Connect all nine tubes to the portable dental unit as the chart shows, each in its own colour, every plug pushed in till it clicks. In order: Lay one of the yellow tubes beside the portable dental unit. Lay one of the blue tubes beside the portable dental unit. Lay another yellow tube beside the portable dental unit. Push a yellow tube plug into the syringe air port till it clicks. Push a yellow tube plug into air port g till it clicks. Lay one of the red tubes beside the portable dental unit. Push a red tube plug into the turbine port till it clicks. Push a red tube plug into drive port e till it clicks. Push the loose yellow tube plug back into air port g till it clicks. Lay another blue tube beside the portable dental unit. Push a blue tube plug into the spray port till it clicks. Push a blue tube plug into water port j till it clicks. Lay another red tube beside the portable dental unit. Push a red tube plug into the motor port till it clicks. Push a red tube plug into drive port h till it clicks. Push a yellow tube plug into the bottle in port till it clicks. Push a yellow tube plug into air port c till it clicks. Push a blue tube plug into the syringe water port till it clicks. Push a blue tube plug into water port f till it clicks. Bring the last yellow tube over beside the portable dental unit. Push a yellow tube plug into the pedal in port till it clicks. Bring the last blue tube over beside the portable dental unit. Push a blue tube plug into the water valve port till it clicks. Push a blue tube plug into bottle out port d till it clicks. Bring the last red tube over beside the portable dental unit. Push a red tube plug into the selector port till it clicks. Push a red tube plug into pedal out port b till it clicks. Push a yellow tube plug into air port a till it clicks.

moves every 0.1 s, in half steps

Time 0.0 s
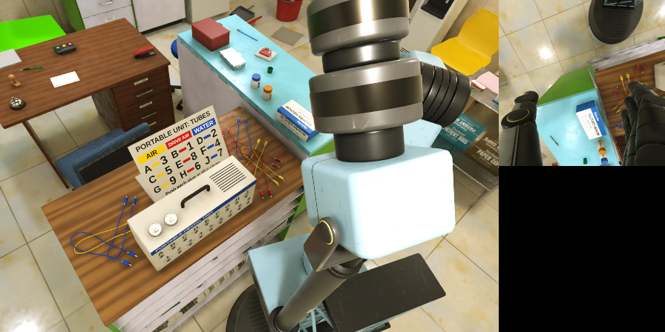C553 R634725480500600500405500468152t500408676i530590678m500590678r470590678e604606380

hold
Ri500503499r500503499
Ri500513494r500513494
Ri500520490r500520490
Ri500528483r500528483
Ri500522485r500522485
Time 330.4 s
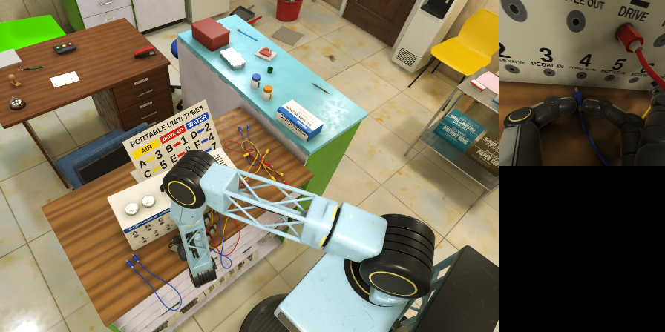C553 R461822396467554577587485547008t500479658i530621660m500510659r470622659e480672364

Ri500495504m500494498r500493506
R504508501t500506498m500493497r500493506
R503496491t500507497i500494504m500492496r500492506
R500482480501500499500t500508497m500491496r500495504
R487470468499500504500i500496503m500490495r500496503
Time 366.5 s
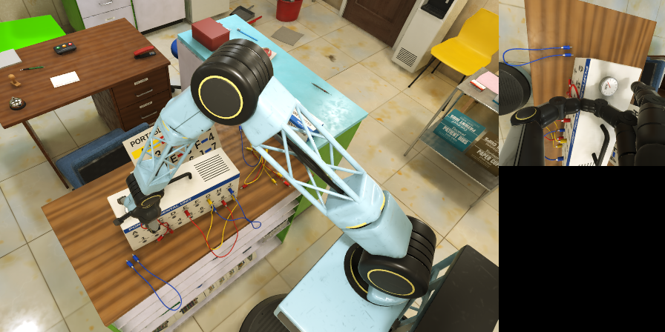C553 R432760379479597516436474573000t500487658i530595677m500504662r470595677e501591361

R532548456
R530538454t500512493i500498500m500480485r500499500
R532530453t500509495i500498501m500485489r500498500
R532526453t500508495m500486490
R533524451t500509494i500501500m500484488
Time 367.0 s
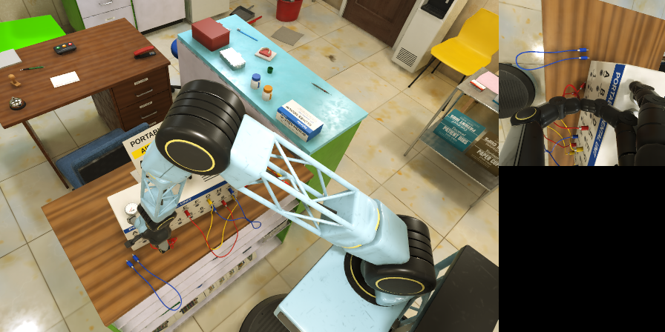C553 R441769366479596516436474573000t500486658i530592677m500504662r470593677e490594337

R536526448t500507496i500501500m500487491
R536528446t500508495i500501499m500486490r500501500
R536536446
R536542448t500509494i500501499m500484488r500501500
R533548451t500510494i500501500m500483488
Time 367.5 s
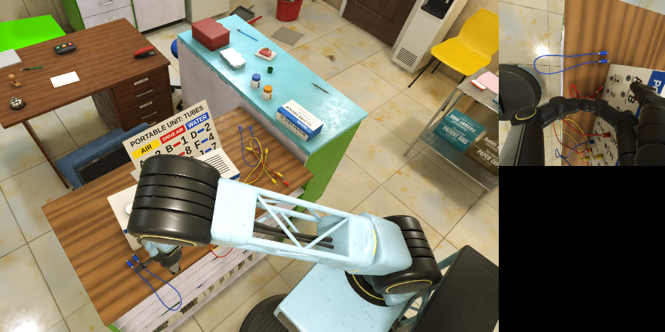C553 R450779351479597516436474573000t500486658i530594676m500504662r470594677e483603308

R533552454t500507496m500487491
R532556456
R530560457
R526562461
R523564464
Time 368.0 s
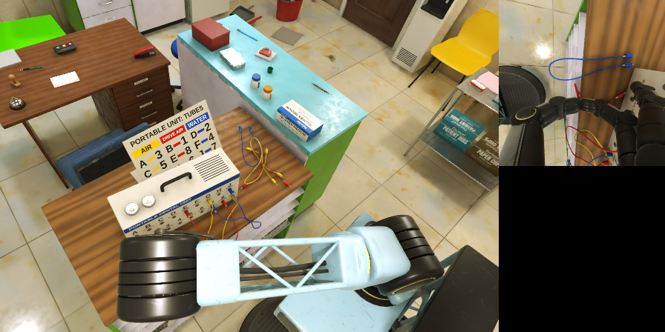C553 R458796339479597516436474573000t500486658i530594677m500504662r470594677e478620288

R522568468
R521570473e493582446
R515568481t500508495m500486490
R510562487t500507496m500487491
R504552496t500509495i500501499m500485489
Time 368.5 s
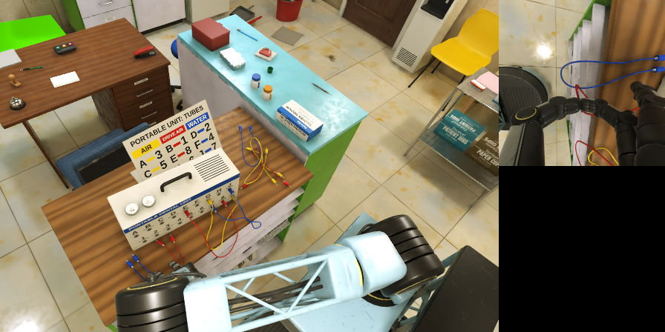C553 R462814334480597516436474573000t500486658i530594677m500504662r470594677e476640277

R499542501t500507496m500487491
R500526503
R500512503
R500504500
hold
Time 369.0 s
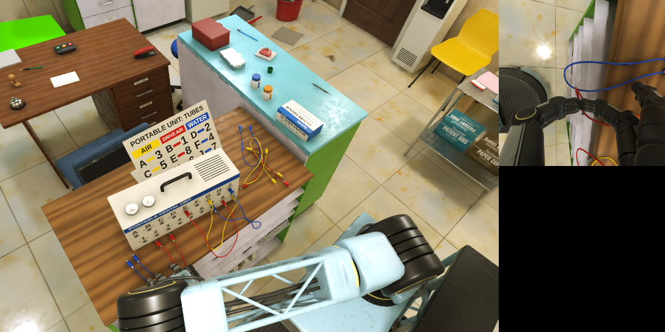C553 R462819334479597516436474573000t500486658i530595676m500504662r470594677e475647277

hold
hold
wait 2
R503498503
hold
hold
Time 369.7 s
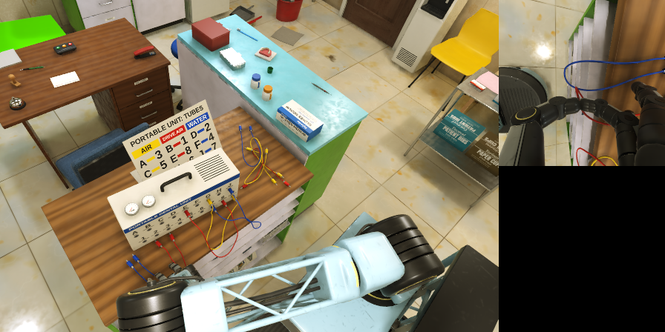C553 R462819334479597516436474573000t500486658i530595676m500504662r470594677e475647277

hold
R508500489e507506479
R517500477
R521500470
R519500469
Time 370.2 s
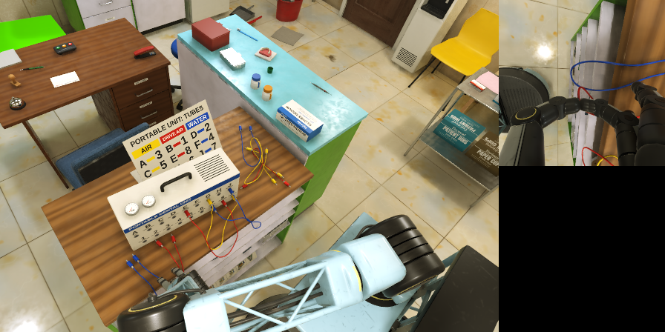C553 R465819329479597516436474573000t500486658i530595676m500504662r470594677e477648271

R518500473
R517500477r500501499
R511500486t500504497i500508497m500493493r500508496
Rt500498499i500517491m500504497r500517491
R500500500t500494500i500522487m500512498r500526484
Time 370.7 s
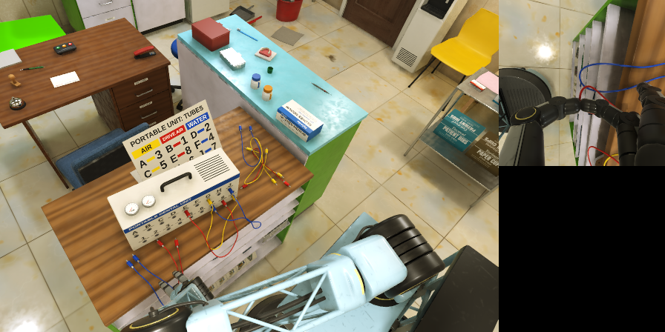C553 R468819325479596516436474573000t500486657i530606671m500506660r470606671e479648266

Rm500513499r500522485
Ri500513490r500514489
Ri500508493m500504500
Rm500501500
hold
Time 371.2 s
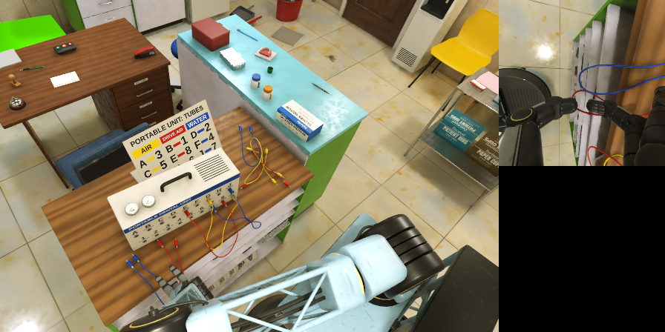C553 R468819325479597516436474573013t500481658i530624658m500518660r470624657e479648266

hold
hold
hold
R500496500
R500476500t500496500m500504501
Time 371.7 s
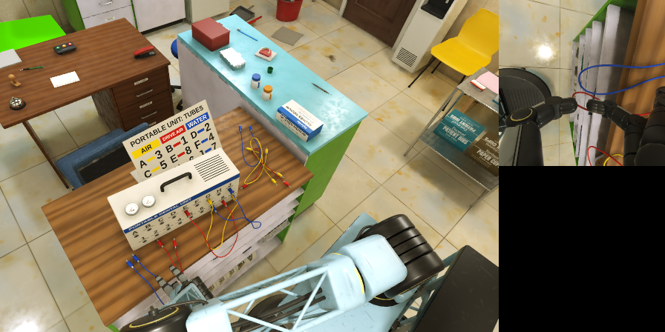C553 R468818325479597516436474573014t500480658i530624657m500518660r470624657e479648266

R500452500499500501500t500495500m500505501e506452500
R501436501493504504500m500504500e503436517
R501436501487510507500
R501450504479516510500
R501464504475522512500
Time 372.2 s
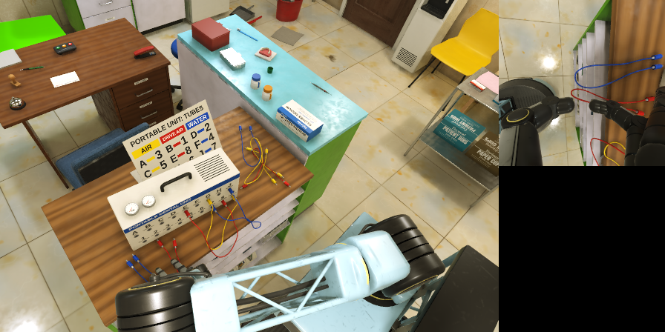C553 R468803325474596507445479581023t500476658i530624657m500522660r470624657e479632274

R502474507472524512500
R497478511472524512500e482470608
R493482519475528509500e488476605
R486486526477530506500e492478606
R484490534479532505500e495480603
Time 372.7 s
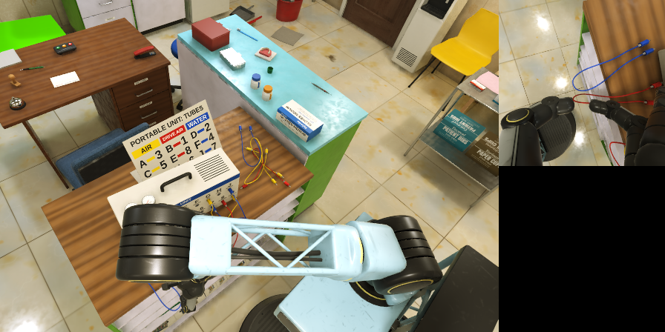C553 R466798330465594494470495595023t500476658i530624657m500522660r470624657e475624301

R481492540482534502500
R477494544486534500500
R475496546486536500500
R475500549487536499500
R473500551489536500500e508494569
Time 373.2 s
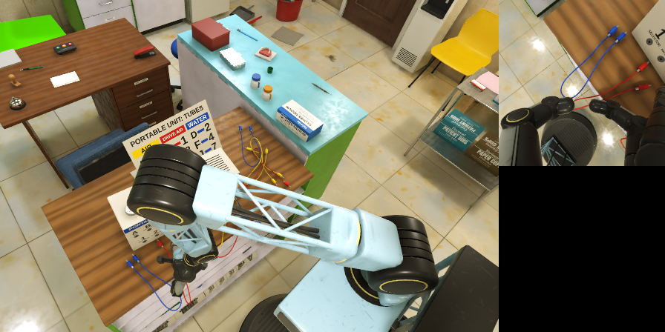C553 R459797342463593494504508600023t500476658i530624657m500522660r470624657e476620325

R471500550490536499500
R473500549490536499500
R474498550490536502500
R474500553490536502500
R474500550492536500500e512500548
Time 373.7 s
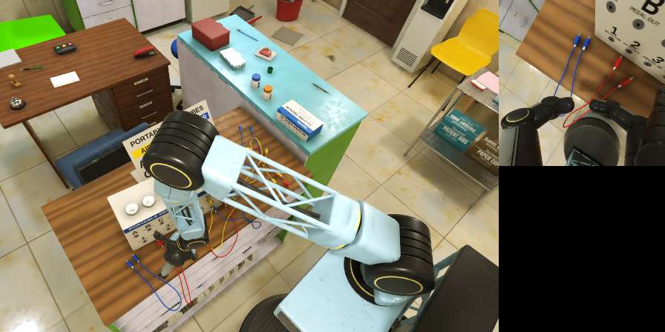C553 R451797357462592499538517591023t500476658i530624657m500522660r470624657e480619344

R473502546494536500500
R477504541500534503500
R480506539507534504500
R482506530517532505500e473522421
R483508520523528505500e468528397
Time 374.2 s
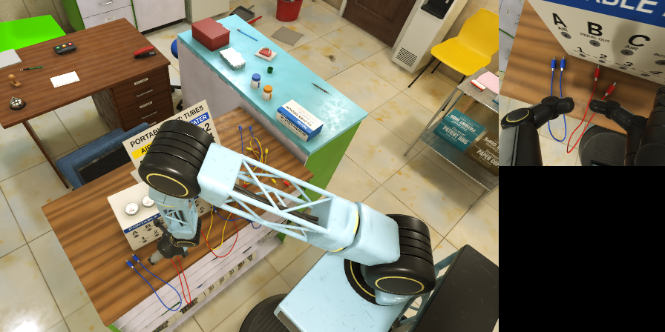C553 R445798367461591516564515575023t500476658i530624657m500522660r470624657e478622341

R490510510528524505500e468540378
R496512504531520505500e472544368
R499510499534516505500e478554362
R499510496537514505500e485558360
R500512497537512505500e490568369
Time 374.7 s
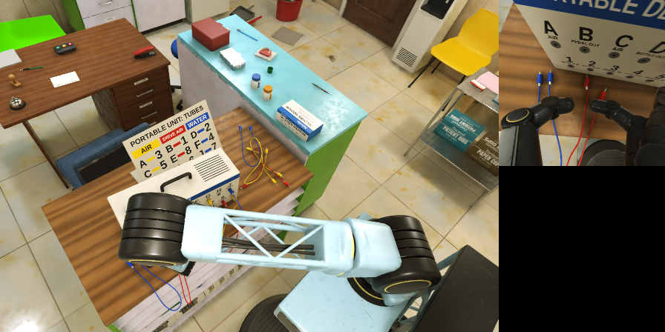C553 R444802368462581546576499565023t500476658i530624657m500522660r470624657e472633311

R500512497538512506500e498572376
R500516497538512506500e503582381
R497526500537512505500e509598387
R494534506531510505500e512600406
R492538511518506504500e508582449
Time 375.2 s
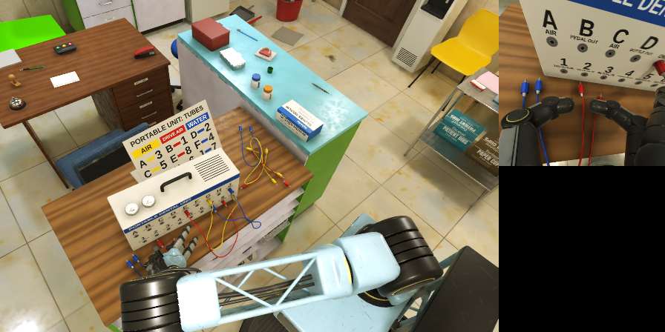C553 R444809369465562570582485555023t500476658i530624657m500522660r470624657e472655284

R493532513
R496520510
hold
R499500499
hold
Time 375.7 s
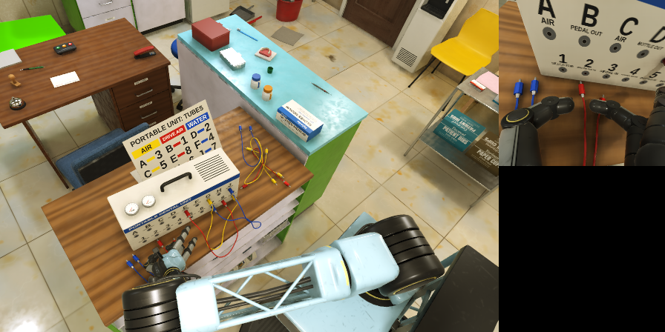C553 R443812371465561571583484554023t500476658i530624657m500522660r470624657e473662283

hold
R500476500
R500448500
R500424500e505430489
R500408503e510416487
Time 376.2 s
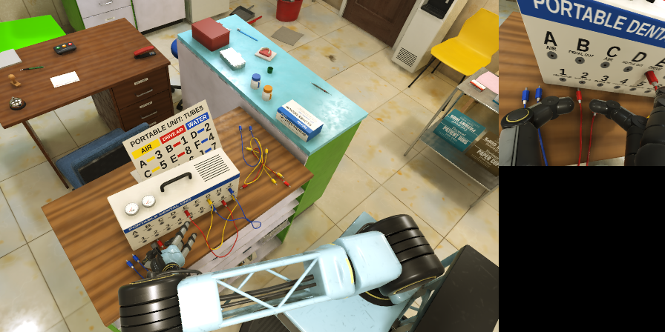C553 R442800371464561571582485555023t500476658i530624657m500522660r470624657e473653282

R501398501500502500500e514406488
R511402503501506499500
R540432511501516499500
R564472517500526500500
R555520517501524501500
